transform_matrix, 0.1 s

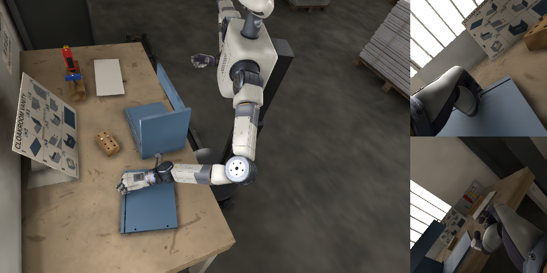R 213 -302 1000, 58 82 -1, 82 -58 0, 10, tips 17 29 107, 18 65 108, 7 43 74, -10 40 66, -22 39 59. L 551 458 864, 50 8 -86, -85 -13 -50, 0, tips 21 -44 80, 17 -49 124, 6 -44 75, -10 -40 66, -23 -39 60. Base. Camera 394 987 1888, -17 -62 -76, -98 7 16
right matrix: 0.003 0.816 0.578 0.213 0.005 -0.578 0.816 -0.302 1.000 0.001 -0.006 1.000; gripper: 0.010; thumb: 0.017 0.029 0.107; index: 0.018 0.065 0.108; middle: 0.007 0.043 0.074; ring: -0.010 0.040 0.066; little: -0.022 0.039 0.059
left matrix: 0.153 -0.854 0.497 0.551 -0.988 -0.132 0.077 0.458 0.000 -0.503 -0.864 0.864; gripper: 0.000; thumb: 0.021 -0.044 0.080; index: 0.017 -0.049 0.124; middle: 0.006 -0.044 0.075; ring: -0.010 -0.040 0.066; little: -0.023 -0.039 0.060
base: 0.000 0.000 0.000

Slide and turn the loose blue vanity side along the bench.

right matrix: 0.003 0.816 0.578 0.213 0.005 -0.578 0.816 -0.302 1.000 0.001 -0.006 0.999; index: 0.017 0.065 0.108; ring: -0.010 0.040 0.065; little: -0.021 0.039 0.059
left matrix: 0.148 -0.855 0.497 0.528 -0.989 -0.128 0.075 0.445 -0.001 -0.503 -0.864 0.864; index: 0.016 -0.052 0.125
